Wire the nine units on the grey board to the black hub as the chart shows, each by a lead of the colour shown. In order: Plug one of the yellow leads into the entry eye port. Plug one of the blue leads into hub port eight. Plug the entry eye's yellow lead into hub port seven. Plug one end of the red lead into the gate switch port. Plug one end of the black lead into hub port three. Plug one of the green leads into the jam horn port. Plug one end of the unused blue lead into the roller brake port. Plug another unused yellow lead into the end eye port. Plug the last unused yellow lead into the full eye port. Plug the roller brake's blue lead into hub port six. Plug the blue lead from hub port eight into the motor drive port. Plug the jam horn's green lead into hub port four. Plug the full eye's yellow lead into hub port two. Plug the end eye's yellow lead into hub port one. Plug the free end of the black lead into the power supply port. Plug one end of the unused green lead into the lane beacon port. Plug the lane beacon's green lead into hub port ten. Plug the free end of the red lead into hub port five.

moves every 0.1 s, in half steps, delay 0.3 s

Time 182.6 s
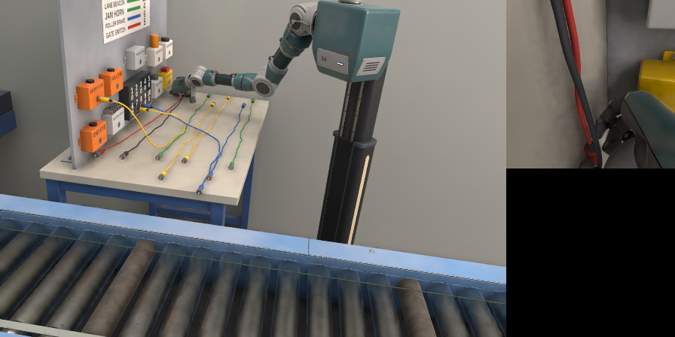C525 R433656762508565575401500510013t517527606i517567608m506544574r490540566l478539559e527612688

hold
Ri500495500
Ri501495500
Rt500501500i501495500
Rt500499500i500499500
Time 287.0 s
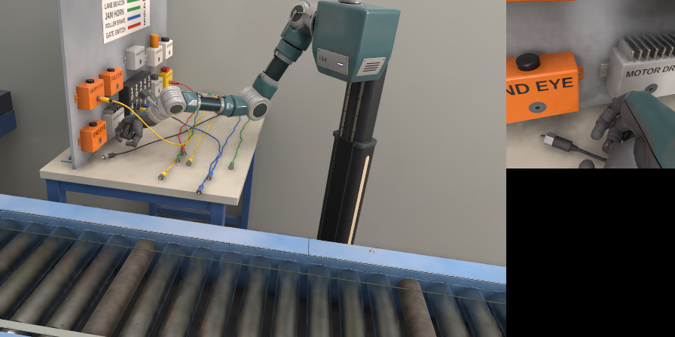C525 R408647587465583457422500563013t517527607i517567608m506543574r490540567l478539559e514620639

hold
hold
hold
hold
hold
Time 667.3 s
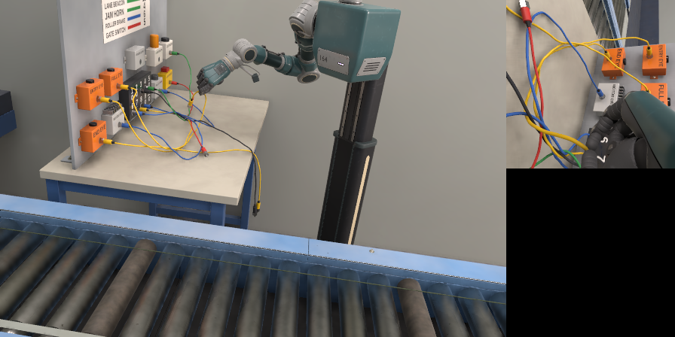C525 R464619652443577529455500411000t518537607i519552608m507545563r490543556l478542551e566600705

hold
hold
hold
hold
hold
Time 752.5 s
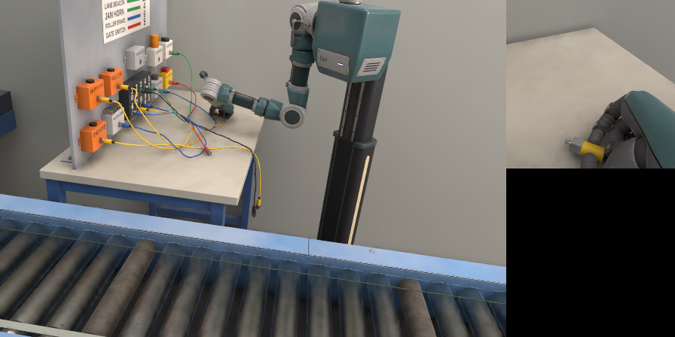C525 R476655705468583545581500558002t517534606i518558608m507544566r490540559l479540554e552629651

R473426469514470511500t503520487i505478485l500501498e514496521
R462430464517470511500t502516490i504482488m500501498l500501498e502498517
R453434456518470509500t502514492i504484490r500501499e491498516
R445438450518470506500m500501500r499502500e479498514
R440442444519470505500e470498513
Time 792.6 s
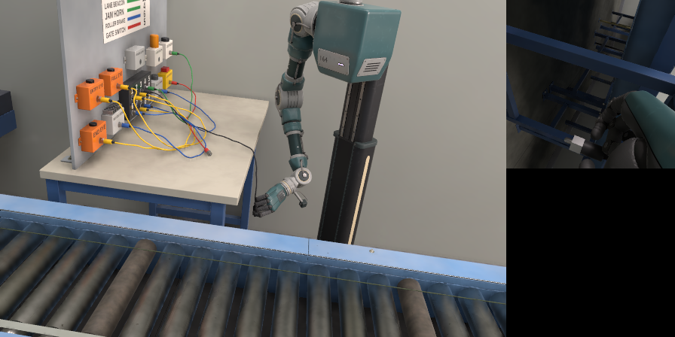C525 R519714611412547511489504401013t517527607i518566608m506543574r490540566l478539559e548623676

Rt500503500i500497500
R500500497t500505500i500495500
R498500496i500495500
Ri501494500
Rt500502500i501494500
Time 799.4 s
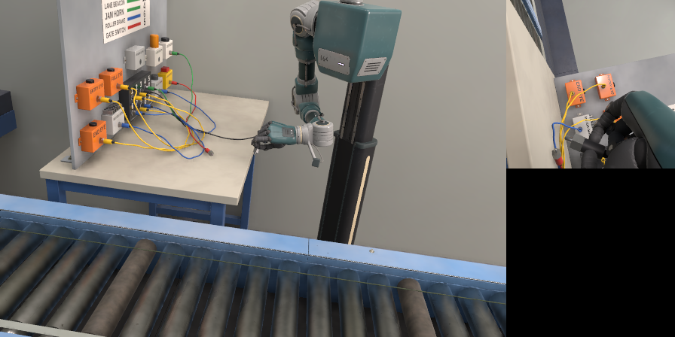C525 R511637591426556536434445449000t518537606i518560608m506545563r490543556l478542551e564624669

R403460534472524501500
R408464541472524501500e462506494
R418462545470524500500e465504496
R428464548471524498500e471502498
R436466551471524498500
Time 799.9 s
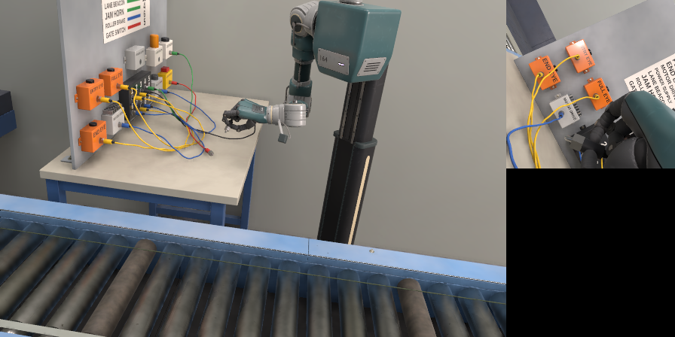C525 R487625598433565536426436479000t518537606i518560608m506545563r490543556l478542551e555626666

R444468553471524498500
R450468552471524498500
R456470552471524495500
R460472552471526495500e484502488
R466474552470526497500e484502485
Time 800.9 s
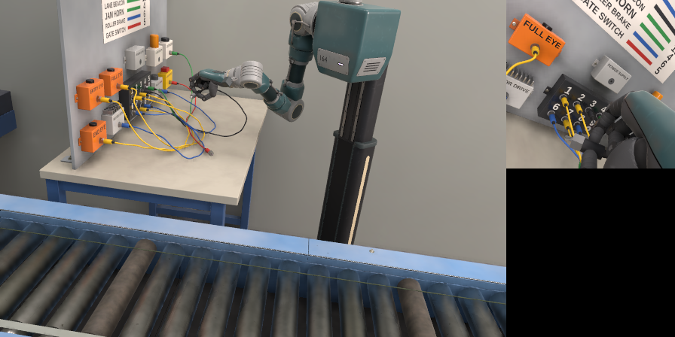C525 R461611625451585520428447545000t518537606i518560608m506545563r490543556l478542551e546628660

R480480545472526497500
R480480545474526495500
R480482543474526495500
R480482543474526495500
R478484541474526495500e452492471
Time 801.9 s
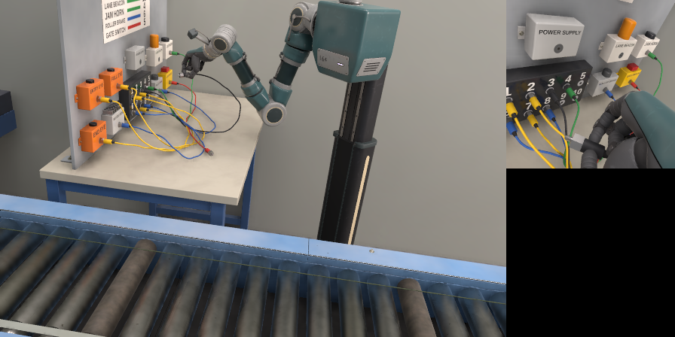C525 R449602647462592494457489590000t518537606i518560608m506545563r490543556l478542551e528626643

R473490535476526495500e445470438
R471490531475526496500e442464431
R471492528474528495500e440458440
R471494528474528495500e439452451
R471496528475528493500e442450461
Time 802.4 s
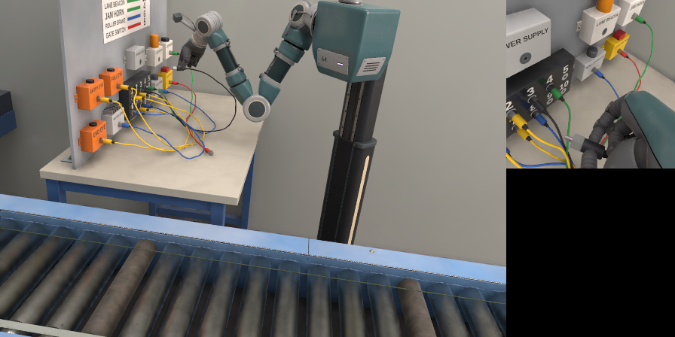C525 R442600656464591480480514597000t518537606i518560608m506545563r490543556l478542551e513619629

R468498526476528495500e445450470
R459500524478526496500e445452486
R453502522482522497500
R459504517490512497500
R470504510
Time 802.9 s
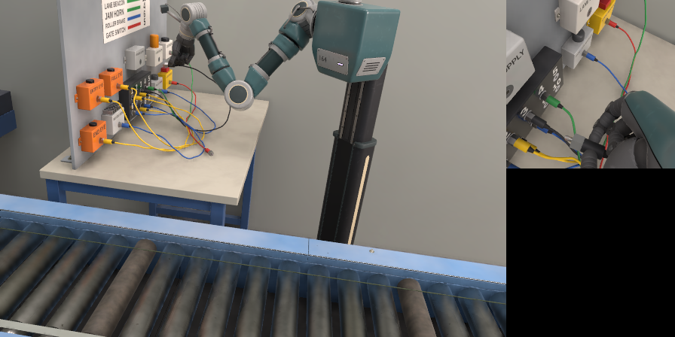C525 R432599663463587468505537593000t518537606i518560608m506545563r490543556l478542551e498607620

R482502504
R490500500
R497498500t504527479i508470473
hold
hold
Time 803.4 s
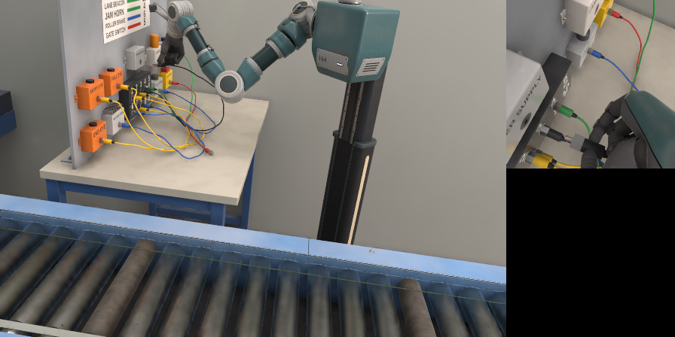C525 R424601665462586465511541591000t518537606i518560608m506545563r490543556l478542551e493602621

hold
hold
hold
R506498499
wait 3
R484496501500502503500
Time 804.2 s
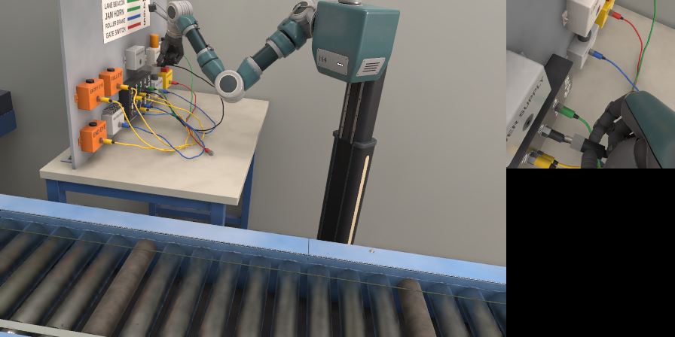C525 R424601666462586466510541591000t518537606i518560608m506545563r490543556l478542551e493602621

R466496502501502506500
R458496503502502507500
R460496502502502507500
R476496502501502506500
hold
hold
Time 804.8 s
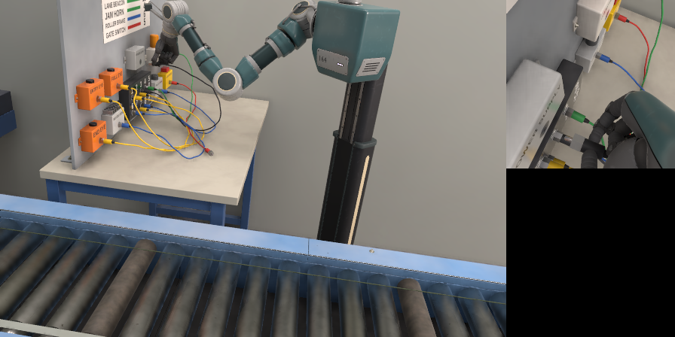C525 R417600666459585467510540591000t518537606i518560608m506545563r490543556l478542551e490599622

hold
hold
hold
R500498500498500499500
R496498499500500497500
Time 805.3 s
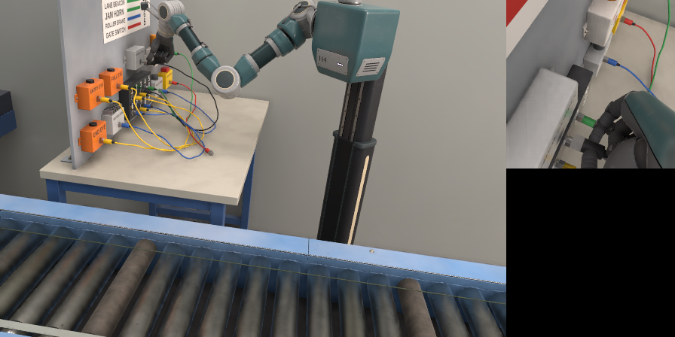C525 R414600666457584467510541591000t518537606i518560608m506545563r490543556l478542551e490599622

R494498501
R494498501
R493496500
R491498498
R493500500
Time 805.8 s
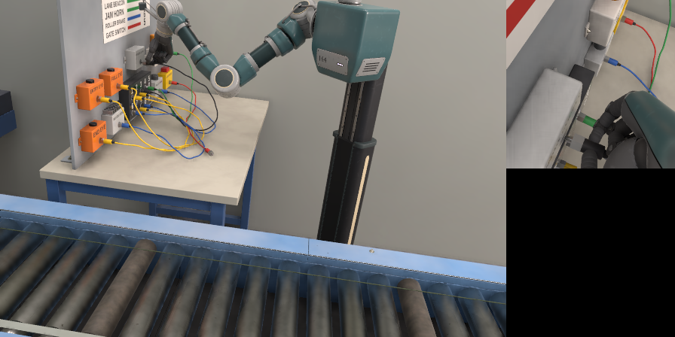C525 R413600666459585467511541591000t518537606i518560608m506545563r490543556l478542551e489598622

R496498499
hold
hold
hold
hold
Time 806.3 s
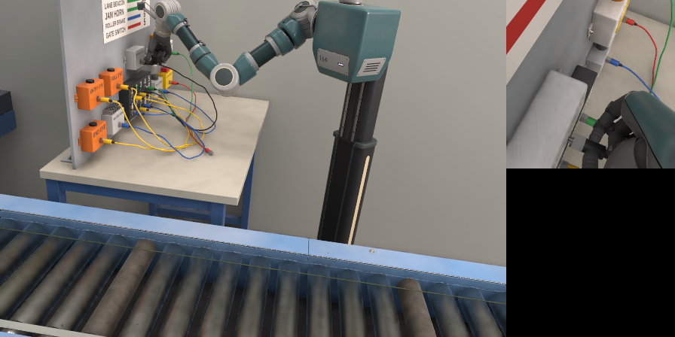C525 R412600666458585467511541591000t517537606i518560608m506545563r490543556l478542551e488597622

R497496498
R494494498
R491496498
R488498499t505526481
R488496496
R486496495
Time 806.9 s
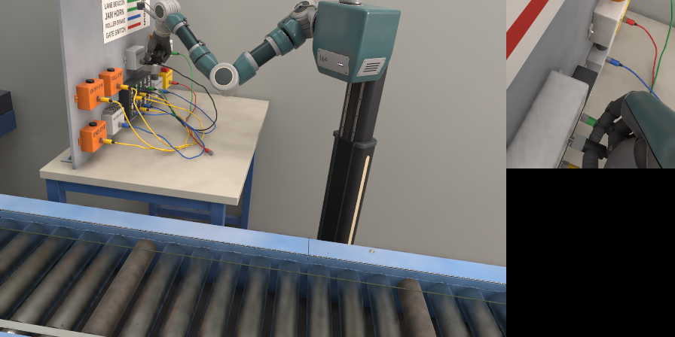C525 R412600666458585467511541591000t517538606i518561608m506545563r490543556l478542551e488597623

R486498495
R487498497t507526478i508469476
hold
R488498496
hold
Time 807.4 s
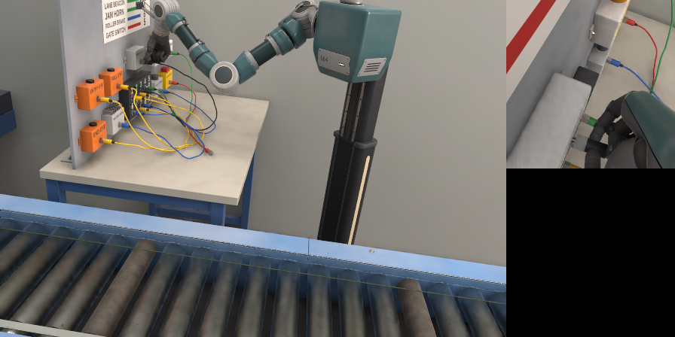C525 R411600666458585467512541591000t515539605i518562608m506545563r490543556l478542551e487596623

hold
R489498494
R489500494
R488500493
R486500495
R485500493
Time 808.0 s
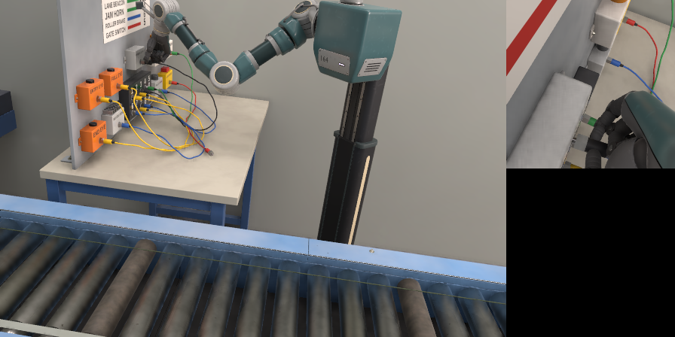C525 R411599666458585467512541591000t515539605i518562608m506545563r490543556l478542551e487596623

R483498492
R484498495
R485500496
hold
hold
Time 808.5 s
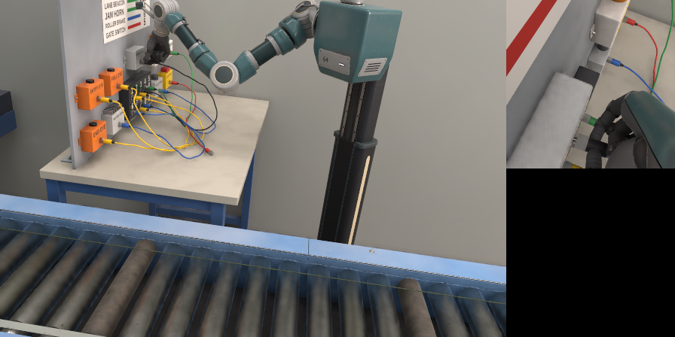C525 R410599666458585467512541591000t515540604i518563608m506545563r490543556l478542551e487596623

hold
R497500500t505519487i505475486
R504502505t501506497i501492497
R505502506t500499500i500501500
hold
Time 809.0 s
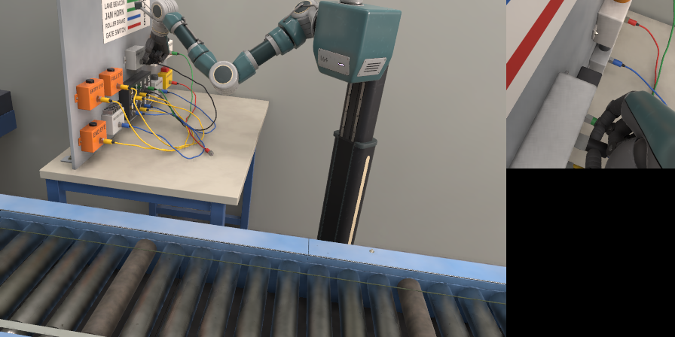C525 R410600666458585467512541591000t515539605i518562608m506545563r490543556l478542551e487596623

R504500501t500500499i500503500
R509498502t500499499i499503500
R515490504t500498500i499503500
R518482506i500501500e495492494
R524472508i500499500e491482486
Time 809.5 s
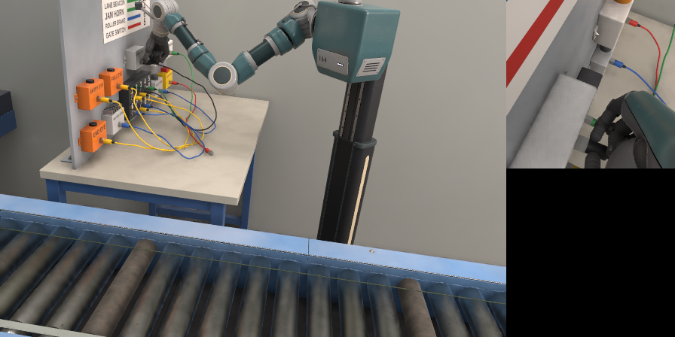C525 R410600667458585467511541591003t514536605i518564608m506545563r490543556l478542551e487596623

R526468509t500499499i500498500m500500501r500499501l500500501e490482490
R518476506t502497500m500499506r500498503l500498503
Rt502497501m500498507r500497505l501498505
Rt502497502m500499507r500498506l500499503
Rt502498501m500500506l501498503
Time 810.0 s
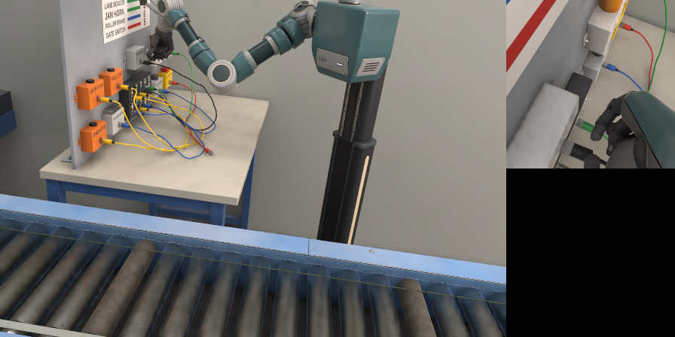C525 R415595669458585467511541591006t514534605i518564608m506544563r490543557l478542551e486594621

R506494499t501496501i500503500l501498503
R522482501r500500502l501499504
R540470500500498500500i500502500r500500502
R565460487504488505500m500500501r500500502
R586460470508478509500r500500502e527522471
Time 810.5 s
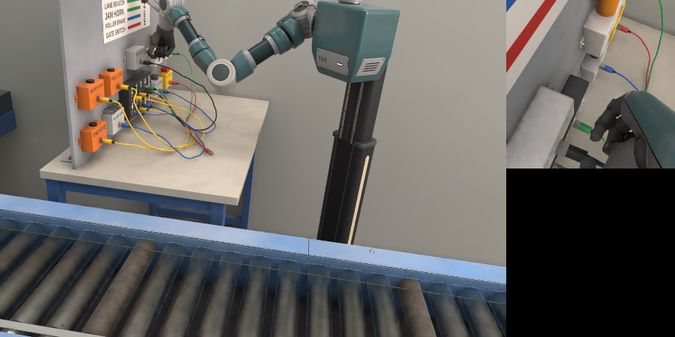C525 R415594669458585467511541591011t517529606i518566608m506543573r490540563l479538557e486594621

R596472450512472511500e544534458
R591488436514468511500e558540451
R580508425516466509500e575550454
R567522415516466509500e591564474
R558536411516468509500e604578502
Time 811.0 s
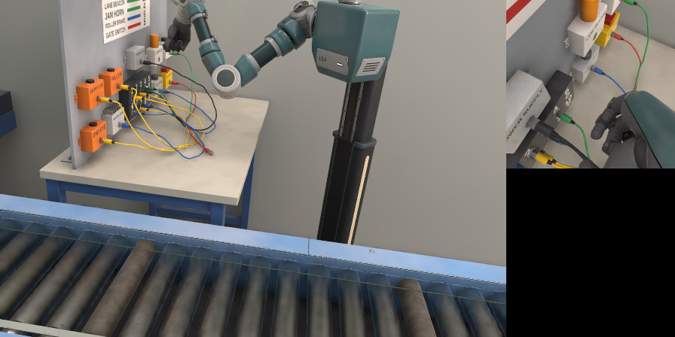C525 R434586662458584466494535594013t517527607i518567608m506543574r490540566l479539559e495600613

R549544409516470509500e609582528
R542548409517470508500e609576548
R536552407517470508500e603564566
R533554407515470507500e591552582
R533556407515470507500e571540595
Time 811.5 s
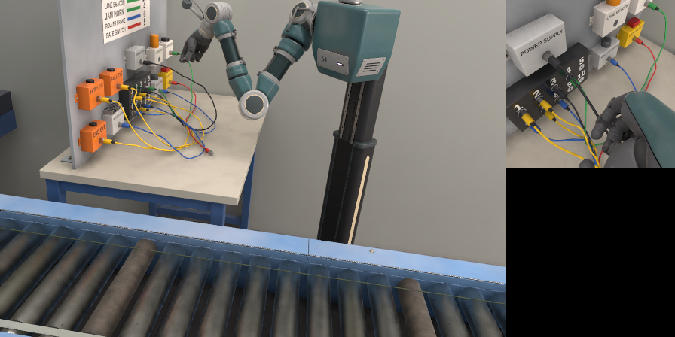C525 R449593640460586468465518592013t517527607i518567608m506543574r490540566l479539559e521619615

R538558408516472505500e563528583
R541558410518474503500e561518552
R547554412516474502500e563510526
R554552413514474501500e549506532
R562550419514476501500e533504543
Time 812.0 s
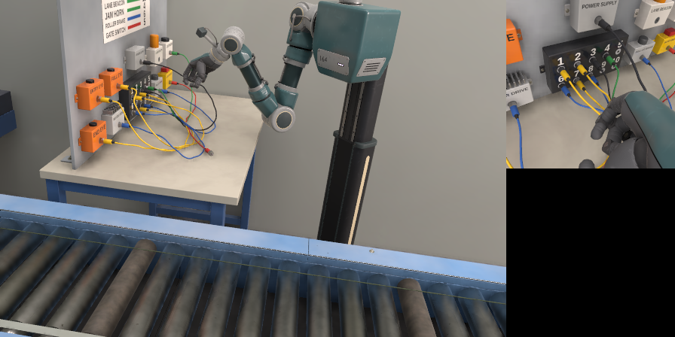C525 R458608616463588472442502582013t517527607i518567608m506543574r490540566l479539559e541629634

R567548425516476499500e530502533
R572546429514478498500e538502516
R578542431514478498500e541500506
R583540435512478497500e540500503
R587538438512480494500e533498503
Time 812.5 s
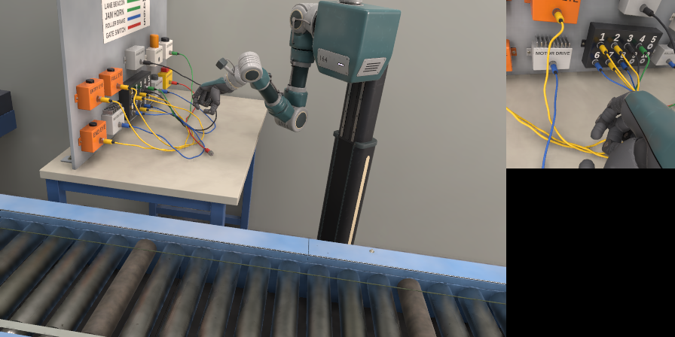C525 R473621595468592477426491567013t517527607i518567608m506543574r490540566l479539559e552630640

R589536442512482494500e523498503
R591536446510482493500e512498504
R590538448510482490500e509500502
R589540450510482490500e505500496
R587546448507484490500e498500493
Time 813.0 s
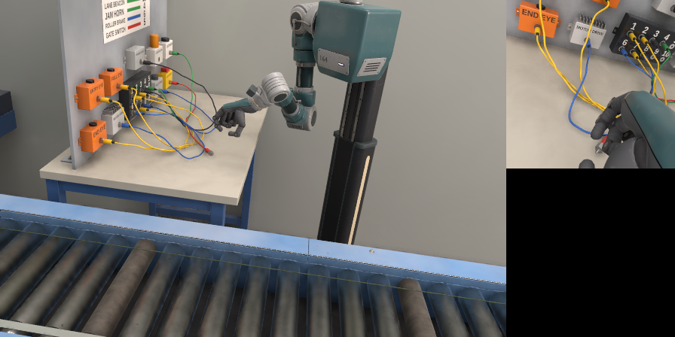C525 R495632579475595483415487551013t517527607i518567608m506543574r490540566l479539559e559629641

R584552449506484489500e494500491
R580558451505484486500e491500488
R575564454505486486500e485500486
R566574457504486485500e490500487
R556584460504486485500e484500488
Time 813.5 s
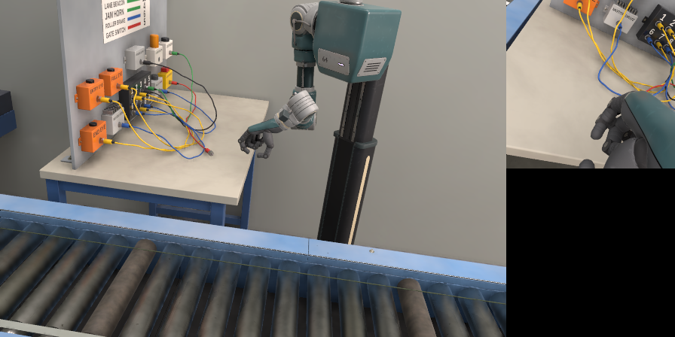C525 R517644566485598488408491537013t517527607i518567608m506543574r490540566l479539559e559629639

R547592465502488484500e489500492
R535598471501488483500e495500496
R527604478499488482500e503500500
R523606483498488483500e487502500
R520608487498490483500e472502497
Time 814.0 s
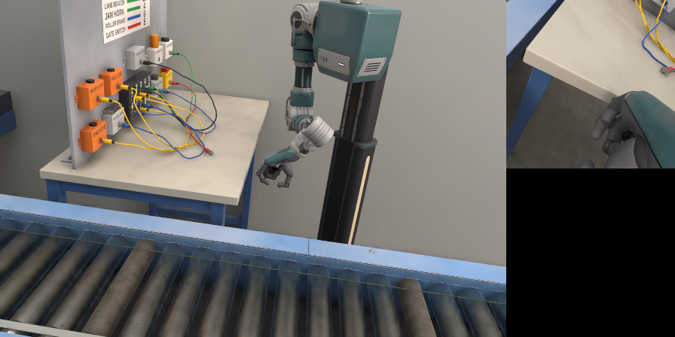C525 R533666556499600491404502526013t517527607i518567608m506543574r490540566l479539559e556629637

R514608491498490483500e476500495
R513610493496490482500e488498493
R515610497496490482500e493498490
R514610498495490484500e488500483
R511604498495490484500e471498475
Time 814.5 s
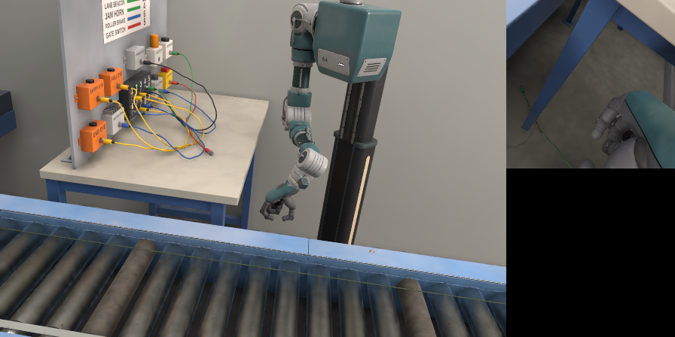C525 R538694552516598490403517517013t517527607i518567608m506543574r490540566l479539559e553629635

R509582502e465496473
R503554502e471494475
R503526500e487496485
R503508500
hold
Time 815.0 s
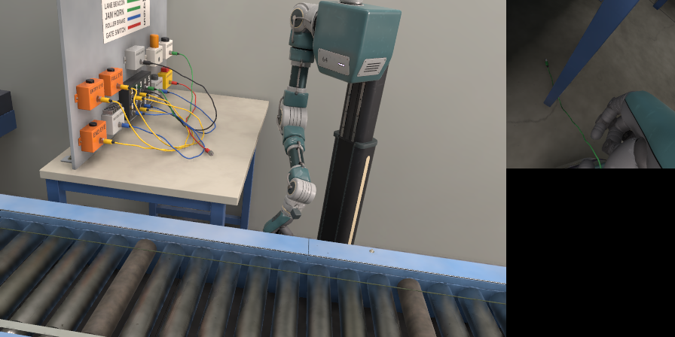C525 R541719552528595489405529509013t517527607i518567608m506543574r490540566l479539559e547629629

hold
hold
hold
R500500500
hold
hold
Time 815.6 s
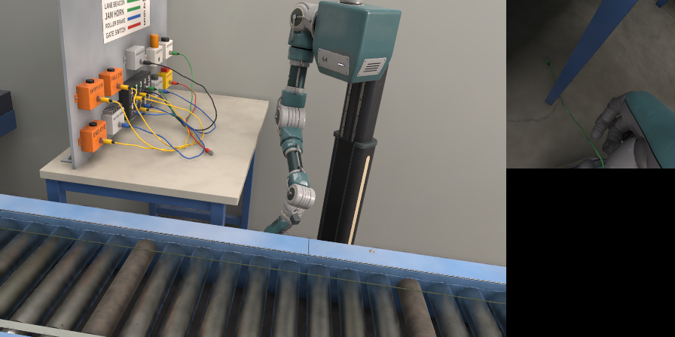C525 R542721552528595489405529509013t517527607i518567608m506543574r490540566l479539559e546628628

R498502506505502496500
R497502513510504490500e483498492
R499504522518506483500e473496487
R497506528523508480500e475494483
R497506530526510479500e476494479
R498504529524510478500e473492477
R499506532525510477500e469490474
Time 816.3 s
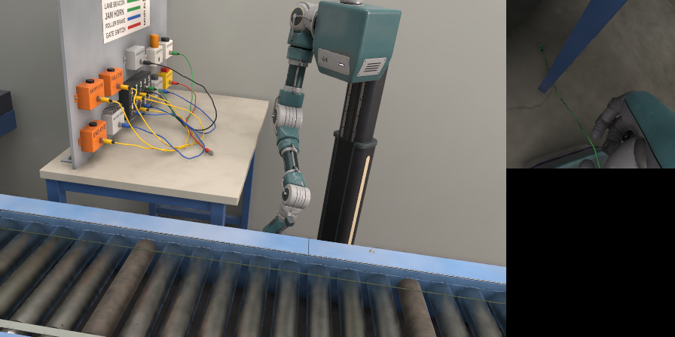C525 R541722557538593498409537517013t517527607i518567608m506543574r490540566l479539559e542628626

R497506533525510477500e472488471
R499506532527510478500e474486465
R498506529526510479500e478484463
R497504523521508483500e484486468
R498502519514506488500e491488476
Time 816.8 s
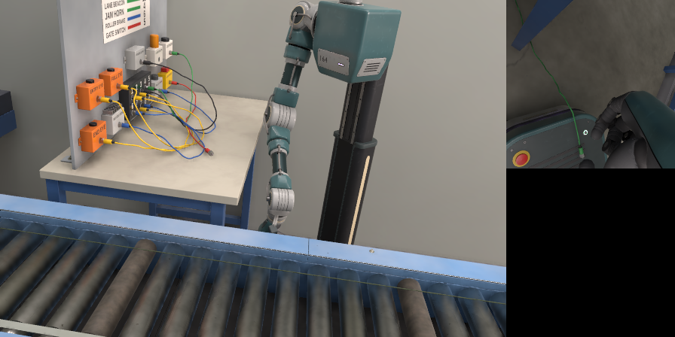C525 R541724565556582514420549535013t517527607i518567608m506543574r490540566l479539559e535625619

R500500510508502493500e497492485
Re498498493
hold
hold
R502500501
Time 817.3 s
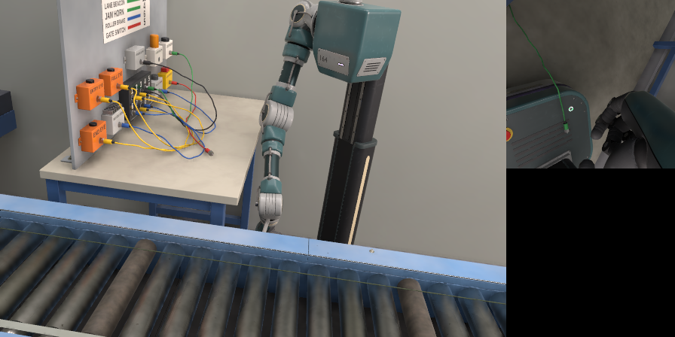C525 R541724569564574520427552544013t517527607i518567608m506543574r490540566l479539559e533623614

R504500501500500500500
R512500501499496494500
R524498501497492490500
R536496502495488484500
R548492504493484480500e517510518
R558490504489478474500e523512523
R566486505487474470500e525512527
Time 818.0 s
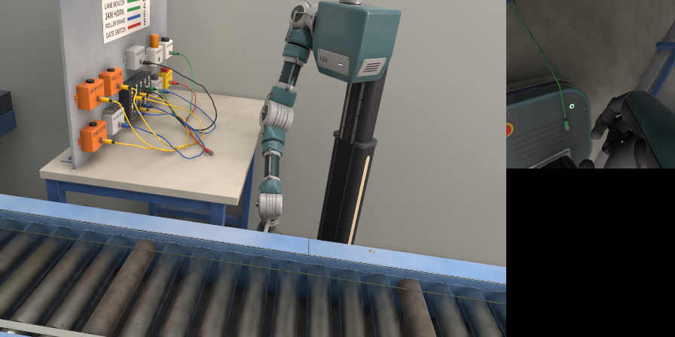C525 R544724570567571521428556541013t517527607i518567608m506543574r490540566l479539559e533623615

R571482506484470468500e525512529
R574476506479468464500e527512533
R575472507476466462500e532512537
R573468510472464461500e534512541
R572464512468462460500e539512545
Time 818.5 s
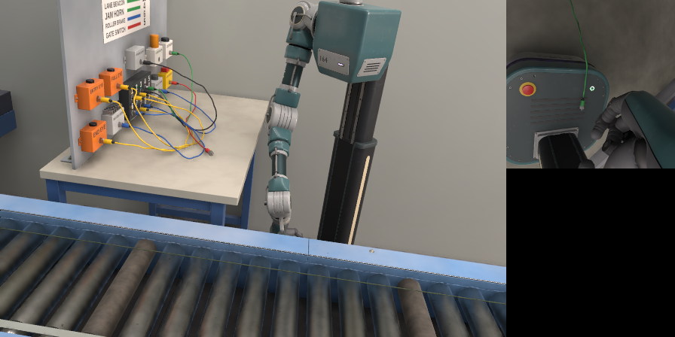C525 R560720571577556531438576518013t517527607i518567608m506543574r490540566l479539559e540627623

R565460514464460462500e539510548
R561456516459460464500e542508550
R553456520455460466500e546506552
R543456523453460469500e547502554
R533456525451460472500e547500554
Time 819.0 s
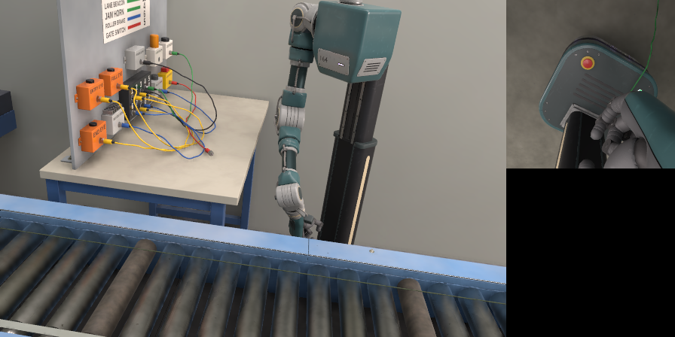C525 R578710575580539545468592477013t517527607i518567608m506543574r490540566l479539559e550629634

R524456528448460476500e547496554
R516460532446462482500e548492556
R509462534445464486500e546490555
R503464535447464490500e546486552
R496468538448464496500e544484551
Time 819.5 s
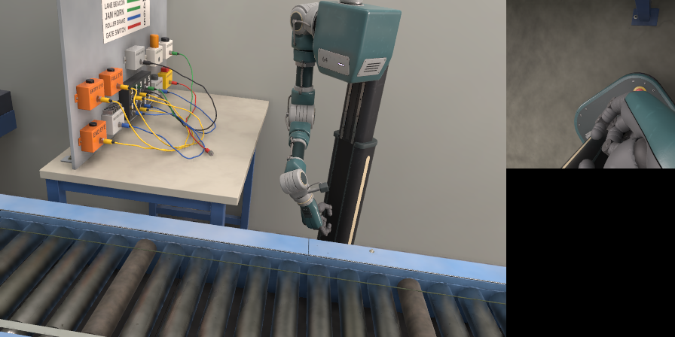C525 R587698582571543555506575434013t517527607i518567608m506543574r490540566l479539559e562629649

R492470540448466498500e542482550
R488472539452468501500e541480549
R485474539456470504500e537478544
R484476538458472508500e534478541
R483478535463474509500e531478539
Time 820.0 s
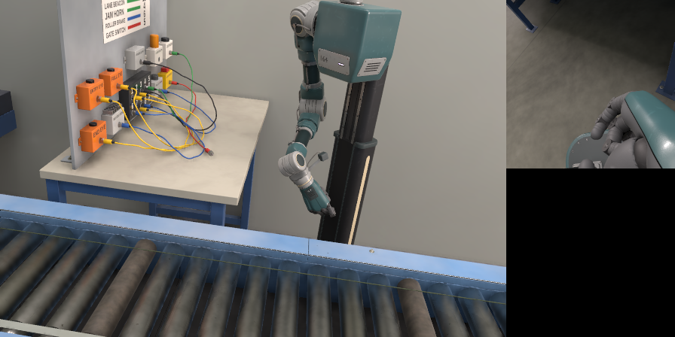C525 R585690591557566550533537413013t517527607i518567608m506543574r490540566l479539559e574625662

R483478532466476509500e527478533
R484480531470476510500e525478529
R487484527474478511500e522480527
R487486523477482510500e517484523
R488488519483486509500e513486520
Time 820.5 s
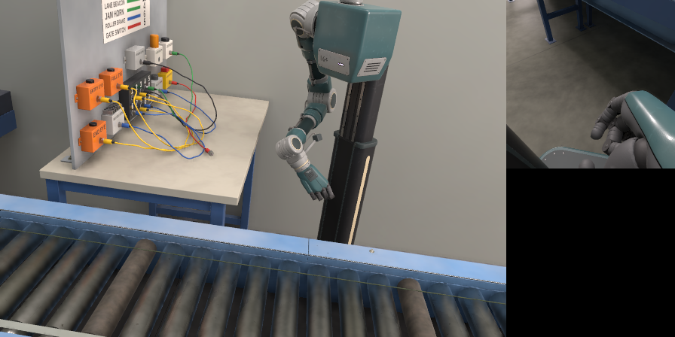C525 R580685600541585535552510415013t517527607i518567608m506543574r490540566l479539559e582619672

R490490513487488507500e510490513
R493492510492492504500e507492508
R496496505496496502500e504496505
R499498502499498502500e500498503
hold
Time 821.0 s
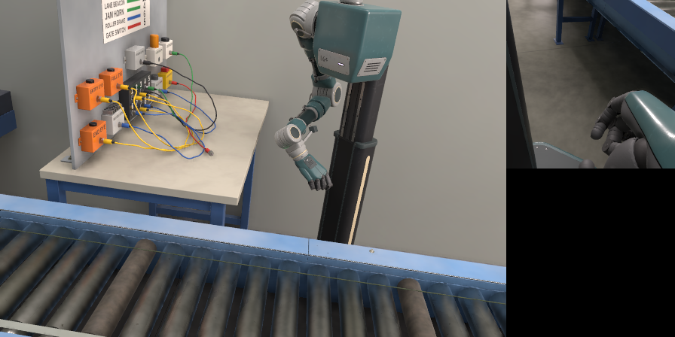C525 R577682605529593524563501423013t517527607i518567608m506543574r490540566l479539559e585615677

hold
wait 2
R500502497
hold
hold
R501500496
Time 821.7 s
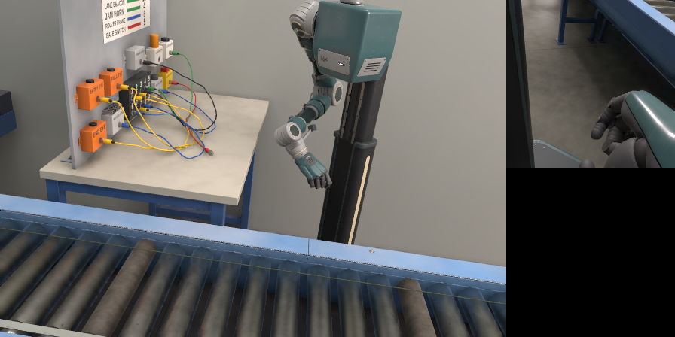C525 R576681606528593524564500423013t517527607i518567608m506543574r490540566l479539559e585615677

hold
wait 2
R498504499
R498510499e500508500
R501516498e500518500
R501524498e502526501
